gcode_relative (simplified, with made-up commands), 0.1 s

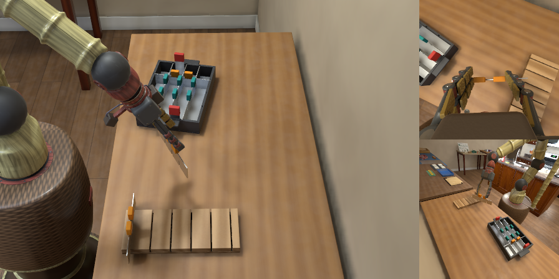R 468 -99 181, 42 17 -89, 39 -92 1, 70. Camera 499 -1036 1121, 5 70 -72, 100 -8 -1

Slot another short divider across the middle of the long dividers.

G91 G1 X2.2 Y24.6 Z-0.1 A0.0 B0.5 C3.7 S56.8
